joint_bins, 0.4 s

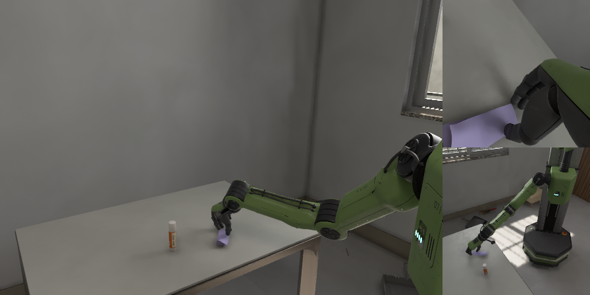R joints 25 37 70 -70 32, 546 -555 486, -11 -22 -97, 71 -70 8, 30, tips 14 26 124, 21 72 125, 7 71 125, -10 40 66. Torso joints 346. Camera 351 538 1101, 18 -94 -27, -98 -19 1

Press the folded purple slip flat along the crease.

133 127 122 126 123 92 128 128 128 128 128 128 128 128 128 128 128 128 128
